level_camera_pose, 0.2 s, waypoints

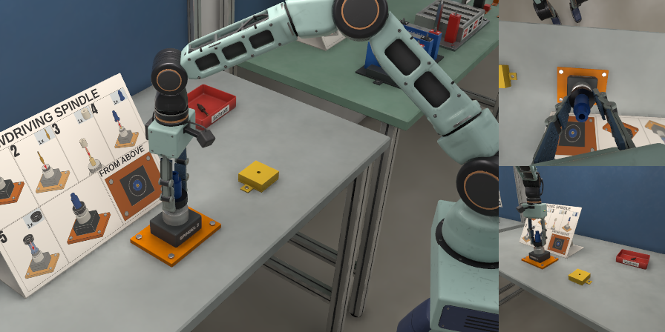R -126 860 1080, 0 100 0, -31 0 -95, 50. Camera 977, 2 59 81, 100 -3 0
R469715520500600500469500405050

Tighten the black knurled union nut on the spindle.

R468715520500600500406500465041
